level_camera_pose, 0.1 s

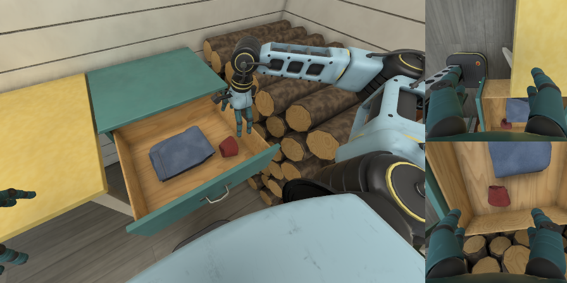R 83 405 382, 0 100 0, -38 0 93, 112, tips 19 -66 131, 19 66 131, -19 66 131, -19 -66 131. L -402 353 32, 0 100 0, -47 0 88, 112, tips 18 66 131, 19 -66 131, -19 -66 131, -19 66 131. Base. Head -28 55. Camera 1243, 0 82 57, 100 0 0
R521601346500600500462500593112t500500500i500500500m500500500r500500500 L399588258500600500453500588112t500500500i500500500m500500500r500500500 B500500500 E500500

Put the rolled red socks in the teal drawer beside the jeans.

Ri500500501m500500501 L400588258500600500453500588112
